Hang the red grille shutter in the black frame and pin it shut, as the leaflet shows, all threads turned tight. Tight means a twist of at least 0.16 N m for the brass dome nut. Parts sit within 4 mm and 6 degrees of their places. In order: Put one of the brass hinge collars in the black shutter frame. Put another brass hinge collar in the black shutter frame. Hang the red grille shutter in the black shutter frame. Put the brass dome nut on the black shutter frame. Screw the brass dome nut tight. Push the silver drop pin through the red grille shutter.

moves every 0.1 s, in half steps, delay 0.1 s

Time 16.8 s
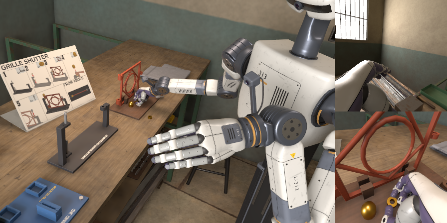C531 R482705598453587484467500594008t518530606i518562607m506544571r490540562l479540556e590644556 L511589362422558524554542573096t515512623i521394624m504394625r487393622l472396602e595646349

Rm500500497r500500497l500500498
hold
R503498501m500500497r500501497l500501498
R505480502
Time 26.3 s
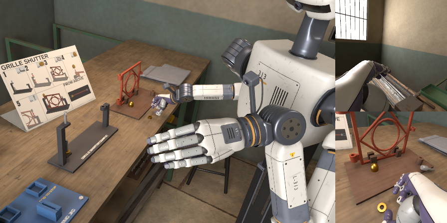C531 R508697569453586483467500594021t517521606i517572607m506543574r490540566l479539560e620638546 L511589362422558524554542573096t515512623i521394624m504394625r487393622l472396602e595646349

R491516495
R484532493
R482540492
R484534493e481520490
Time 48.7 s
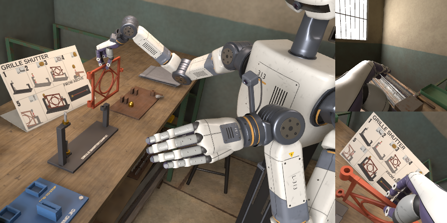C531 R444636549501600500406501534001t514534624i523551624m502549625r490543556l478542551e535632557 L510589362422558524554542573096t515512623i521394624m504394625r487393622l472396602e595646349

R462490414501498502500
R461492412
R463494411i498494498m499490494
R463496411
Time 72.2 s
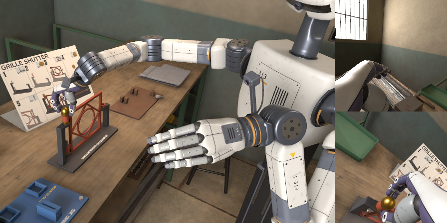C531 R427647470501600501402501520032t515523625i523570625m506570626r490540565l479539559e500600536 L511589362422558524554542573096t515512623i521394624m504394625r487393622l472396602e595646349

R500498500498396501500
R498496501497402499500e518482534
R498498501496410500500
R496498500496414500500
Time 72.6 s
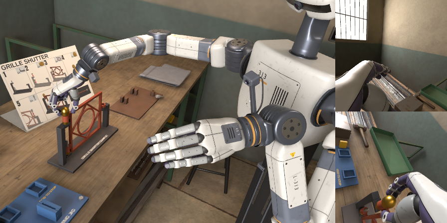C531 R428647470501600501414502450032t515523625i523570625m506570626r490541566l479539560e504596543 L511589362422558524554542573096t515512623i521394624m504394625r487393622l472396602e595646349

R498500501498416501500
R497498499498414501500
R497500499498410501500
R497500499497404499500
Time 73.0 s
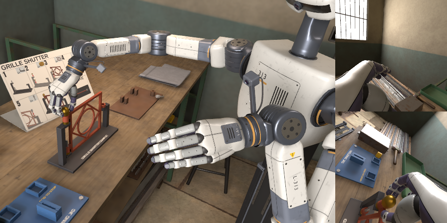C531 R427647470500600501457501410032t515523625i523570625m506570626r490541566l479539560e501599538 L511589362422558524554542573096t515512623i521394624m504394625r487393622l472396602e595646349

R499502498499398498500
R499500498500402500500t500506500i500496501m500494500
R499500498500420500500
R502498499500444500500t500505500i500495500m500494500
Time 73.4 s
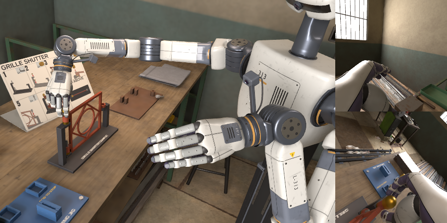C531 R427647470500600499523499403027t515526625i524569626m506567626r490541566l479539560e493599517 L510589362422558524554542573096t515512623i521394624m504394625r487393622l472396602e595646349

R503498501t500505499i500497499m500500499
R501498504503492501500t500503499i500497499m500498499
Rt500508498i500496499m500496498r500500498l500500499
Rt500509498i499494499m500493498r500500497l501500497
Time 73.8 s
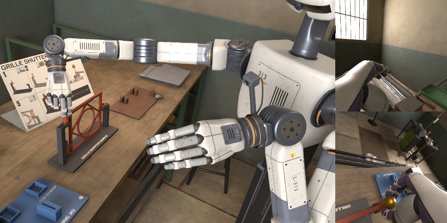C531 R427647470500600500540500408022t515529624i524566625m506566626r490541566l479539560e491598511 L511589362422558524554542573096t515512623i521394624m504394625r487393622l472396602e595646349

R500500500502502499500t501511497i499493498m500492497
R500500500502522499500r500500497l501500497e509502539
R499500503500550500500t500507498i499496499m500495498r500500497
R500500504500580500500t500508498l500500498
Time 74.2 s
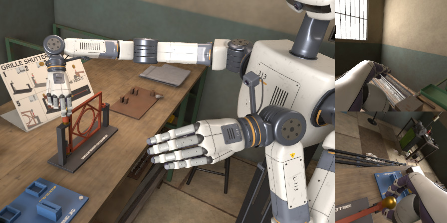C531 R427647470501600501530501405020t516529624i524564625m506565625r490541562l479539556e493598518 L511589362422558524554542573096t515512623i521394624m504394625r487393622l472396602e595646349

R500498504500600500500t500509497i499496499m500495498r500500497l500500498
R499498503499604503500t501510497i499494498m500493498l500500498e544492607
R499500503499598503500r500501497l500501498
R498498501499590503500l500501498
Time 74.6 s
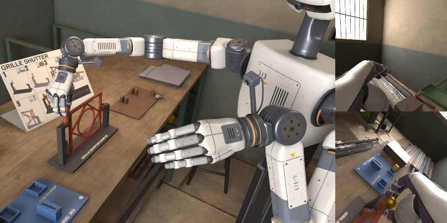C531 R427647470501600501466501406020t515530624i524565625m506565625r491540559l479539553e501598539 L511589362422558524554542573096t515512623i521394624m504394625r487393622l472396602e595646349

R498498501499588503500
R499498503499586503500i499494499r499501499l500501499
R499498503498586501500
R499498503500590500500
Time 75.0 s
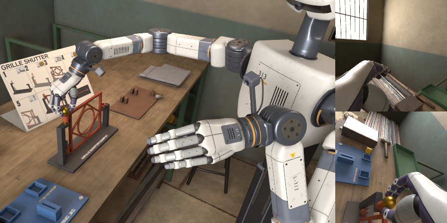C531 R427647470501600500418501443020t516530624i524565625m506565625r490542557l479541552e504596543 L511589362422558524554542573096t515512623i521394624m504394625r487393622l472396602e595646349

R498500501500596500500r500501499l500501499
R498500501501604502500
R499498503503612501500
R499498503502616499500
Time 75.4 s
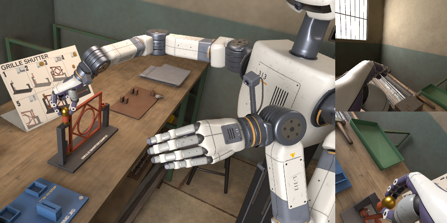C531 R427647470500600500400500509020t516529624i524565626m506564625r490543556l478542551e499598535 L511589362422558524554542573096t515512623i521394624m504394625r487393622l472396602e595646349

R497498503502618499500
R499498503502618499500e467506393
R499498503502616499500t500511498i499497499m500497499
R499498503502596499500t500505499i500499500m500499500
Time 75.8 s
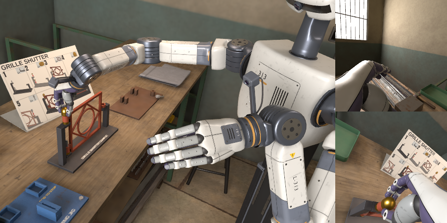C531 R427647470500600500439501579021t516527624i524563625m506563625r490543556l478542551e492600514 L511589362422558524554542573096t515512623i521394624m504394625r487393622l472396602e595646349

R501500502502570499500t501500500i500501500m500501500
R501500502500542500500t502498500i500504500m500503500
R501500502500516500500t502496500i500506500m500505500
R500500500500480500500
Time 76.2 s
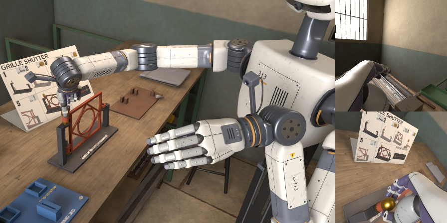C531 R427647470500600500479500598026t515524625i524566625m506565625r490543556l478542551e491601504 L511589362422558524554542573096t515512623i521394624m504394625r487393622l472396602e595646349

R500502500500448500500m500503500
R500502500500418500500t500501500i500502500m500503500r500499502l500499502e511492582
R501502502500398500500t499501500i500501500r500499504l500499503
R501500502499386498500r500497505l501498506
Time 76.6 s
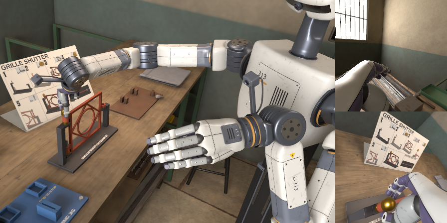C531 R427647470500600501442500581032t516523625i524570625m506570625r490542557l478541552e493600518 L511589362422558524554542573096t515512623i521394624m504394625r487393622l472396602e595646349

R503500501499382498500r500499506l500499504
R502498499497382499500l500500503e539484599
R501500497497382499500r500501503l500500502
R499500498497390499500r500500502
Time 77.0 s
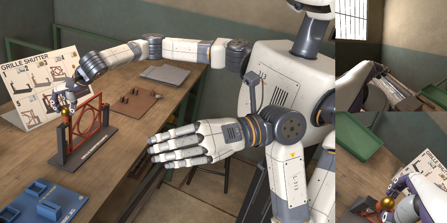C531 R427647470501600501401501513032t515523625i524570625m506570625r490540564l478540557e500598537 L511589362422558524554542573096t515512623i521394624m504394625r487393622l472396602e595646349

R500500500496398501500r500500502e525484548
R498498501496406501500l501500501
R496498501496412500500r500500501
R497498499497414499500l500499501
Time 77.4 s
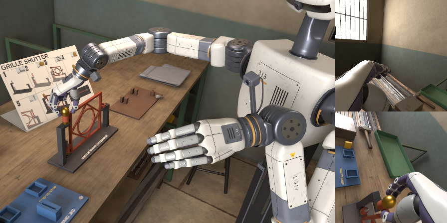C531 R428647470501600501417501445032t515523625i524570625m506570625r490541566l479540558e504596543 L511589362422558524554542573096t515512623i521394624m504394625r487393622l472396602e595646349

R497498499497414499500l500499501
R497498499498412501500
R497500499498410501500
R500502500498404501500
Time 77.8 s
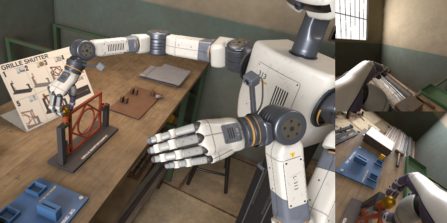C531 R427647470500600501463501407032t515523625i524570625m506570625r490540566l479539560e500599536 L511589362422558524554542573096t515512623i521394624m504394625r487393622l472396602e595646349

R500500500500398500500t500503500i500497500m500497500
R499500498500408500500t500506500i500495500m500495500
R500498496500428500500i500495500m500495500
R502500499502456499500t500505500i500499500m500494500
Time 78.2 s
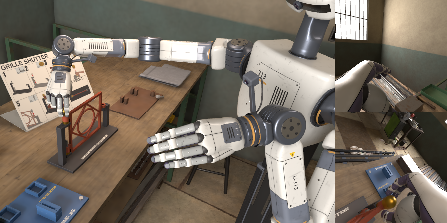C531 R427647470500600499527499404025t515527625i524567626m506567626r490540566l479539560e492598515 L511589362422558524554542573096t515512623i521394624m504394625r487393622l472396602e595646349

R501498502502482499500t499500500m500494500
Rt500502499i500499499m500499499
R500500504t500507498i499496499m500498498r500500499l500500499
Rt501510497i499495499m500496497r500500497l501500497
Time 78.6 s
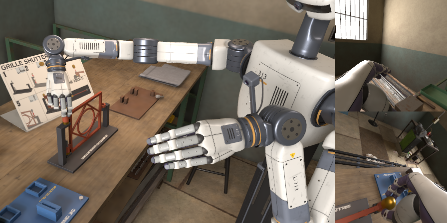C531 R427647470501600500540499408022t515528624i524566625m506566626r490540566l479539559e491597510 L511589362422558524554542573096t515512623i521394624m504394625r487393622l472396602e595646349

R501500502502508499500t501510497i499495499m500494497
R501500502503534501500t501508498m500494498r500500497l501501497e512506564
R501500502501562502500r500500497l501500498
R501500504498588501500t500509498i499495499r500500497l500500498
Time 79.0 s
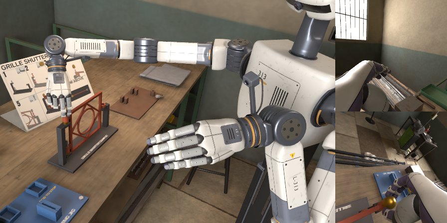C531 R427647470500600501526501403021t515529624i524565625m506565625r490540563l479540556e494598521 L511589362422558524554542573096t515512623i521394624m504394625r487393622l472396602e595646349

R499500503498602501500t501510498m500494498r500500497l500500498
R499500503498602501500i499494499m500493498r500500497l500500498e542486595
R501500502499594503500l500501498
R500500500499588503500i499493498r500501498l500501498
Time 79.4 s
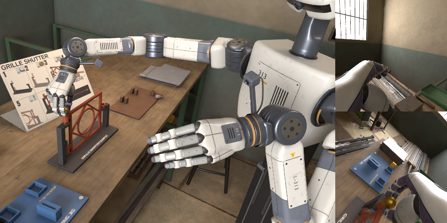C531 R427647470501600501460501408020t515530624i524566625m507566626r490540559l479540553e502597540 L511589362422558524554542573096t515512623i521394624m504394625r487393622l472396602e595646349

R498500501500586500500
R499500503500586500500
R499500503500588500500r499501499l500501499
R499500503501594502500
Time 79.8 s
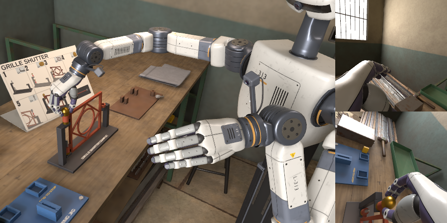C531 R427647470501600500415501448020t516530624i524565625m507565626r490541557l479541552e503595543 L511589362422558524554542573096t515512623i521394624m504394625r487393622l472396602e595646349

R498500501501598502500
R498500501501608502500r500501499
R499500503500616500500
R497500503502620499500i499495499m499495498r500501499
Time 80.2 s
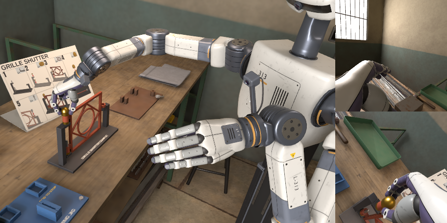C531 R427647470500600500401500517020t516529625i524565625m507564625r490542556l478541551e498597533 L511589362422558524554542573096t515512623i521394624m504394625r487393622l472396602e595646349

R497500503502618499500t500511497
R499500503502618499500e470510391
R499500503502610499500t500508498i499498499m500498499
R499498503502588499500t501502500i500499500m501500500
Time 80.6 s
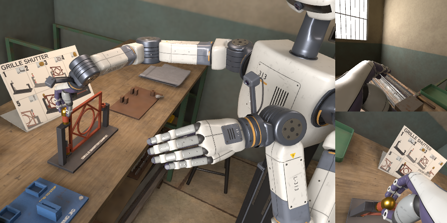C531 R427647470500600499445501584021t515528625i524564625m506563625r490543556l478541551e492600512 L511589362422558524554542573096t515512623i521394624m504394625r487393622l472396602e595646349

R501500502502560499500t501499500i500502500m500502500
R501500502502530499500t501497500i500504500m500504500
R501502502500502500500t502496499i500506500m500506500r500499501l500500501
R498502501500468500500t501497499r500499504l500499503
